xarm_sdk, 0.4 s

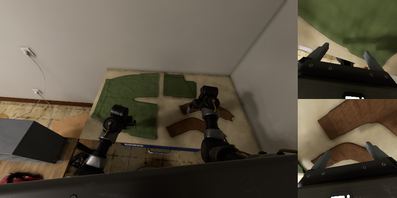R 511 -375 884, 0 0 -100, 0 -100 0, 110. L 444 117 859, 0 0 -100, 0 -100 0, 110. Base. Head -5 55. Camera 125 -7 1630, 57 -5 -82, -9 -100 0
right.set_servo_cartesian([511.3, -375.2, 884.5, -180.0, 0.1, 0.0])
right.set_gripper_position(850)
left.set_servo_cartesian([443.6, 116.6, 859.1, -180.0, 0.1, 0.0])
left.set_gripper_position(850)
base.move(0.0, 0.0, 0.0)
head.move(-5.1, 55.0)

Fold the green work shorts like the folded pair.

right.set_servo_cartesian([509.8, -375.3, 885.4, -180.0, 0.0, 0.0])
left.set_servo_cartesian([442.0, 116.5, 859.9, -180.0, 0.0, 0.0])
base.move(80.1, 0.0, 0.0)
